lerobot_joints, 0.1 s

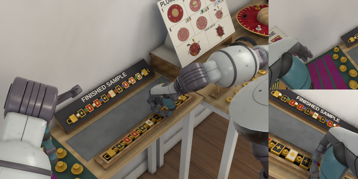R joints 111 63 -75 135 -130 80 -103, 647 -178 805, 1 11 -99, 100 -4 0, 2, tips 23 40 133, 27 69 136, 9 56 78. L joints 129 69 -54 123 80 -97 49, 641 321 1079, 0 0 -100, -100 0 0, 119, tips 22 14 152, 30 -130 154, 6 -130 154. Torso joints 241. Base. Camera 72 514 1689, 55 -53 -64, -73 -69 -5
{"right_j1.pos": 111.2, "right_j2.pos": 62.8, "right_j3.pos": -74.8, "right_j4.pos": 134.8, "right_j5.pos": -129.6, "right_j6.pos": 79.5, "right_j7.pos": -103.4, "right_grip.pos": 1, "right_thumb_x.pos": 23.3, "right_thumb_y.pos": 40.3, "right_thumb_z.pos": 132.9, "right_index_x.pos": 27.2, "right_index_y.pos": 68.8, "right_index_z.pos": 135.8, "right_middle_x.pos": 9.0, "right_middle_y.pos": 56.2, "right_middle_z.pos": 78.5, "left_j1.pos": 128.7, "left_j2.pos": 69.4, "left_j3.pos": -54.4, "left_j4.pos": 122.6, "left_j5.pos": 80.3, "left_j6.pos": -97.3, "left_j7.pos": 48.7, "left_grip.pos": 100, "left_thumb_x.pos": 21.5, "left_thumb_y.pos": 13.6, "left_thumb_z.pos": 151.9, "left_index_x.pos": 29.9, "left_index_y.pos": -129.6, "left_index_z.pos": 153.6, "left_middle_x.pos": 5.8, "left_middle_y.pos": -130.1, "left_middle_z.pos": 154.5, "t1.pos": 240.7, "forward.pos": 0.0, "left.pos": 0.0, "turn_left.pos": 0.0}

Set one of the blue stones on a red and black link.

{"right_j1.pos": 111.0, "right_j2.pos": 62.8, "right_j3.pos": -74.9, "right_j4.pos": 134.8, "right_j5.pos": -130.0, "right_j6.pos": 79.4, "right_j7.pos": -103.2, "right_grip.pos": 2, "right_thumb_x.pos": 23.5, "right_thumb_y.pos": 39.8, "right_thumb_z.pos": 132.7, "right_index_x.pos": 27.3, "right_index_y.pos": 69.6, "right_index_z.pos": 135.7, "right_middle_x.pos": 9.1, "right_middle_y.pos": 55.4, "right_middle_z.pos": 78.8, "left_j1.pos": 128.7, "left_j2.pos": 69.4, "left_j3.pos": -54.4, "left_j4.pos": 122.6, "left_j5.pos": 80.3, "left_j6.pos": -97.3, "left_j7.pos": 48.7, "left_grip.pos": 100, "left_thumb_x.pos": 21.5, "left_thumb_y.pos": 13.6, "left_thumb_z.pos": 151.9, "left_index_x.pos": 29.9, "left_index_y.pos": -129.6, "left_index_z.pos": 153.6, "left_middle_x.pos": 5.8, "left_middle_y.pos": -130.1, "left_middle_z.pos": 154.5, "t1.pos": 240.7, "forward.pos": 0.0, "left.pos": 0.0, "turn_left.pos": 0.0}
